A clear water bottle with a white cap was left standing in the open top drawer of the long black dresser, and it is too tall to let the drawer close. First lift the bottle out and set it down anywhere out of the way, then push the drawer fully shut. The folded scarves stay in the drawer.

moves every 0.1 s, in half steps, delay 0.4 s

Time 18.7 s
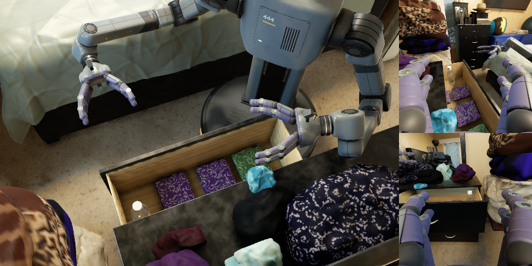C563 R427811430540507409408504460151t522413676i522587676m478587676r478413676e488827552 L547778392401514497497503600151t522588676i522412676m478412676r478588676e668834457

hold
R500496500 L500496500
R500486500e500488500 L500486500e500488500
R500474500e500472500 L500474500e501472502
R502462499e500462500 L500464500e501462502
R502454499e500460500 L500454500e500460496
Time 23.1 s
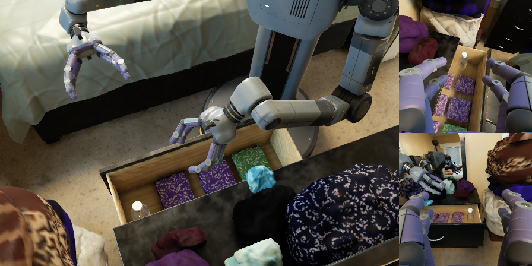C563 R427771430540507409408504460151t522413676i522587676m478587676r478413676e488786552 L491788375438569462442492581082t522553676i522451676m478451676r478549676e623794423

L425576481510480478500t500498500e408430460
L435580484508484484500t500499500e420430468
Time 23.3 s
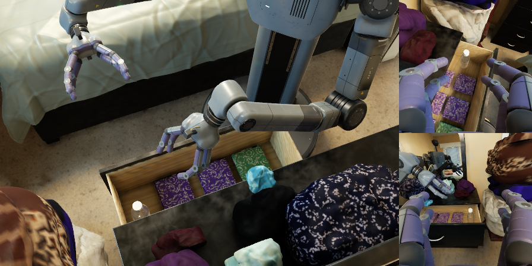C563 R427771430540507409408504460151t522413676i522587676m478587676r478413676e488787552 L483796372448576461434494575074t522551676i522458676m478458676r478542676e614787414

L456578488505492491500e451446477
L477570492e480468482
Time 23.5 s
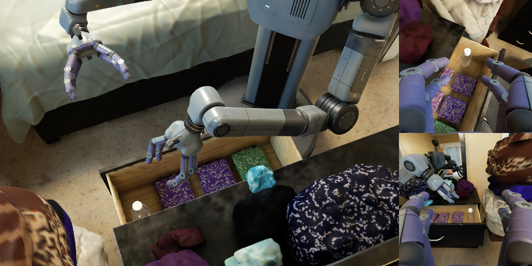C563 R427771430540507409408504460151t522413676i522587676m478587676r478413676e488787552 L474804370459582461428497569077t522549676i522453676m478453676r478547676e603780408

L494542496501500502500e495486489
L499514498
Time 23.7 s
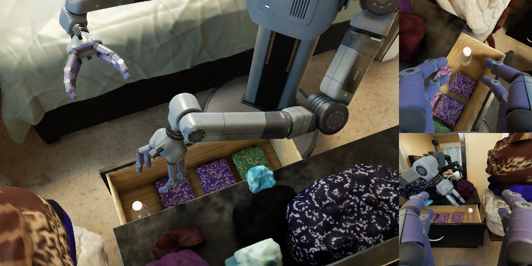C563 R427771430540507409408504460151t522413676i522587676m478587676r478413676e488787552 L467813368467586461423500564076t522548676i522452676m478452676r478548676e594772405

hold
hold
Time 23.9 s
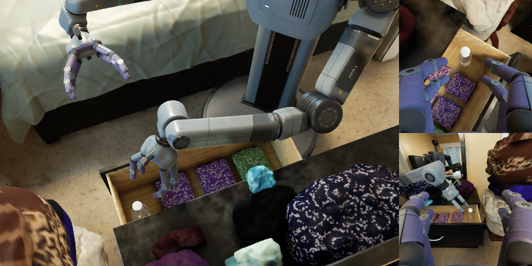C563 R427772430540507409408504460151t522413676i522587676m478587676r478413676e488787552 L464821367469587461422501563077t522548676i522452676m478452676r478548676e591768403

L504526498494508507500e522500486
L507554495488514512500e539496475
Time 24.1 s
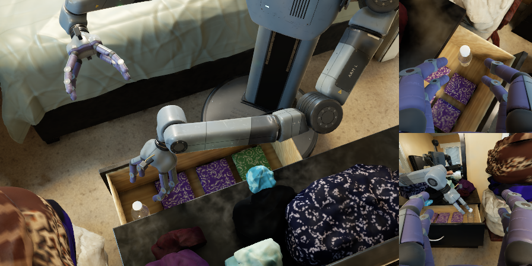C563 R427771430540507409408504460151t522413676i522587676m478587676r478413676e488787552 L464823367468586461422500563077t522548676i522452676m478452676r478548676e591768403

L506576493489512511500e526486474
L498586494494508507500e499476481
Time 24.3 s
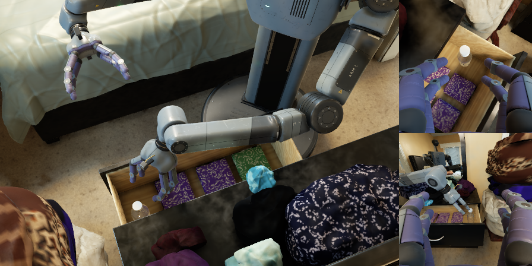C563 R427771430540507409408504460151t522413676i522587676m478587676r478413676e488787552 L464823367468586461423500563077t522548676i522452676m478452676r478548676e591768403

L489592489e473470492
L482586484e458480509
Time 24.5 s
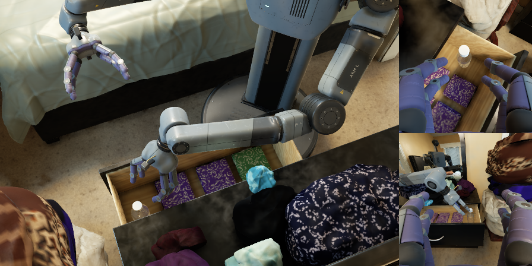C563 R427771431540507409408504460151t522413676i522587676m478587676r478413676e488787552 L464829366463583459426500567077t522548676i522452676m478452676r478548676e595767400

R500500500 L478564474
L472542470
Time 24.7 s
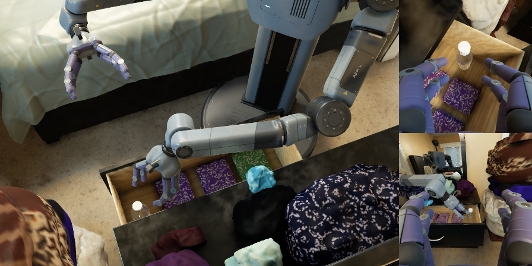C563 R427771430540507409408504460151t522413676i522587676m478587676r478413676e488787552 L464838365460581458428500569077t522548676i522452676m478452676r478548676e596765398

L470528469
L471522473
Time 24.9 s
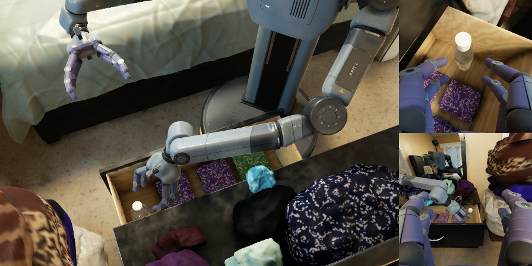C563 R427771430540507409408504460151t522413676i522587676m478587676r478413676e488787552 L462848363459581457428500569077t522548676i522452676m478452676r478548676e591762399

L476516478
L482512482
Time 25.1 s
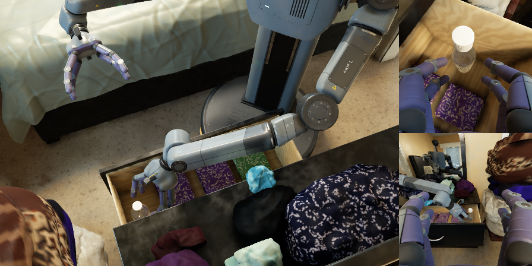C563 R427771430540507409408504460151t522413676i522587676m478587676r478413676e488787552 L459853360459581458428500569077t522548676i522452676m478452676r478548676e585762402

L492506490
hold
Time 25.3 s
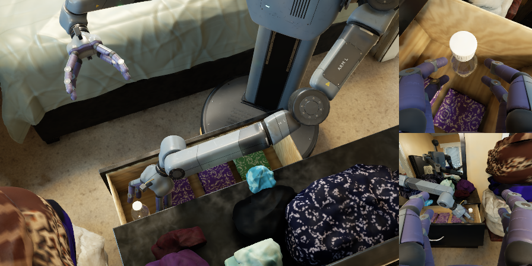C563 R427771430540507409408504460151t522413676i522587676m478587676r478413676e488787552 L456856357459581458428500569077t522548676i522452676m478452676r478548676e579761406

L500500500
hold
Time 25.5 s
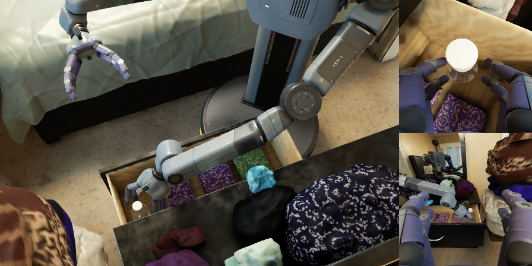C563 R427771430540507409408504460151t522413676i522587676m478587676r478413676e488787552 L454857355459581458428500570077t522548676i522452676m478452676r478548676e574760409

hold
Lt500496500i500504500m500504500r500496500
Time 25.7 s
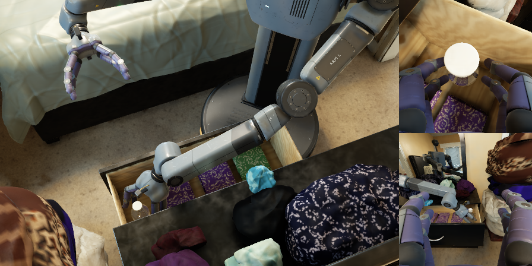C563 R427771430540507409408504460151t522413676i522587676m478587676r478413676e488787552 L454857354459581458428500570077t522548676i522452676m478452676r478548676e574760410

Lt500488500i500512500m500512500r500488500
Lt500488500i500512500m500512500r500488500
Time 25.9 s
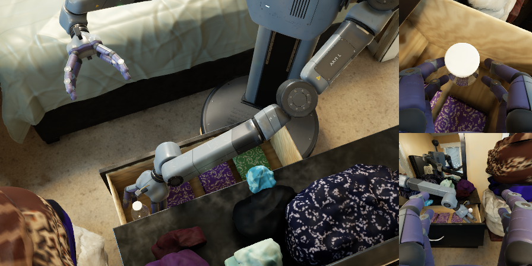C563 R427771430540507409408504460151t522413676i522587676m478587676r478413676e488787552 L454858354459581458428500570077t522548676i522452676m478452676r478548676e574760410

Lt500488500i500512500m500512500r500488500
Lt500488500i500513500m500499500r500488500
Lt500487500i500500499m500497500r500487500
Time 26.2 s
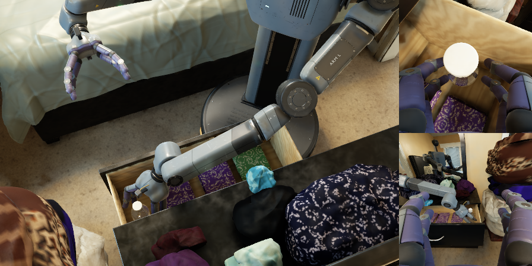C563 R427771430540507409408504460151t522413676i522587676m478587676r478413676e488787552 L454858354459581458428500570073t522546676i522454676m478454676r478546676e574760410

Lt500499499i500502499m500503499r500498499
Lt500496497i500514496m500514497r500493497
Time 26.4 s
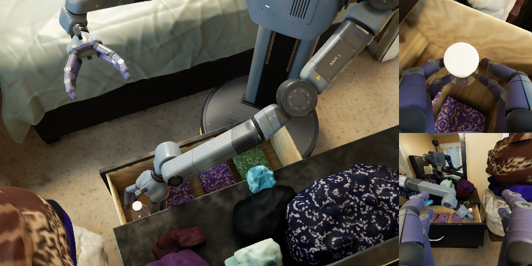C563 R427771430540507409408504460151t522413676i522587676m478587676r478413676e488787552 L454858354459581458428500570056t522537676i522462676m478461676r478538676e574760410

Lt500492496i500526493m500524495r500487495
Lt500486495i500527492m500525494r500480493
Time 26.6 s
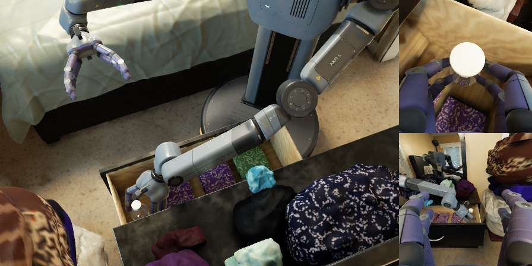C563 R427771430540507409408504460151t522413676i522587676m478587676r478413676e488787552 L454858354459581458428500570048t522532677i522465677m478462676r478532676e574760410

L499496503i500523494m500521495
L495482513r500478493
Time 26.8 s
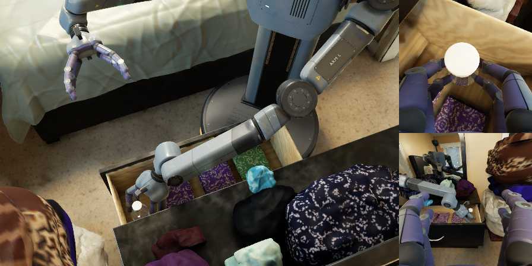C563 R427771430540507409408504460151t522413676i522587676m478587676r478413676e488787552 L453858354459581458428500570049t522530676i522462676m478461676r478530676e574760410

L490464524t500486496
L487442527
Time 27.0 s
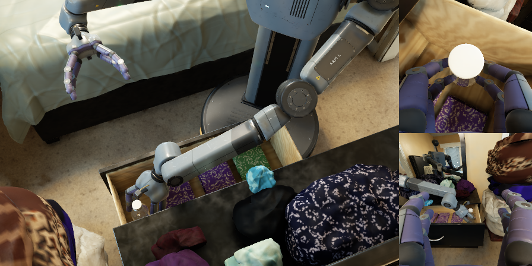C563 R427771430540507409408504460151t522413676i522587676m478587676r478413676e488787552 L454858354459581458428500570045t522531675i522467675m478465676r478532676e574760410

L493426525
L496408517
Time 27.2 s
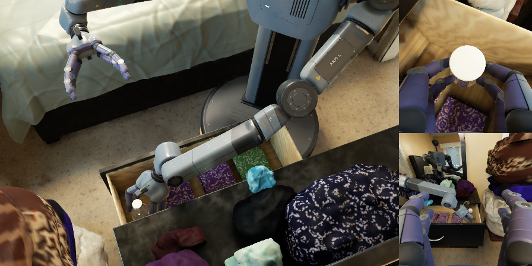C563 R427771430540507409408504460151t522413676i522587676m478587676r478413676e488787552 L454858355459581458428500570043t522530675i522468675m478466676r478531676e574760409

L497392508
L500384504
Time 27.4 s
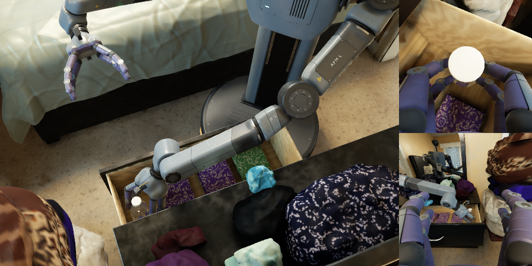C563 R427772430540507409408504460151t522413676i522587676m478587676r478413676e488787552 L452853358459581458428500570043t522530675i522468676m478466676r478531675e576759407

L506384504
L519386503500494500500e525470466
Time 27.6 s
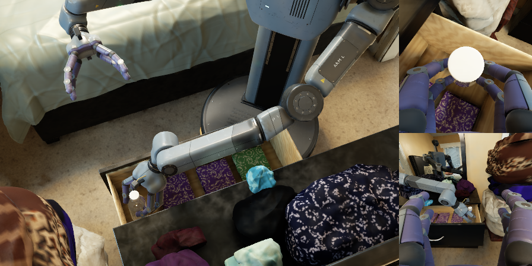C563 R427771430540507409408504460151t522413676i522587676m478587676r478413676e488787552 L452845360459581458428500570043t522530675i522468676m478466676r478531675e580757402

L529388503500488500500
L545394503500484500500
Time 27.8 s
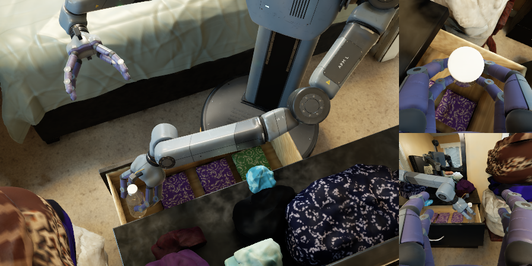C563 R427771430540507409408504460151t522413676i522587676m478587676r478413676e488787552 L451833361459581458428500570043t522530675i522468676m478466676r478531675e582753398

L555400503500482500500
L566412503500482500500
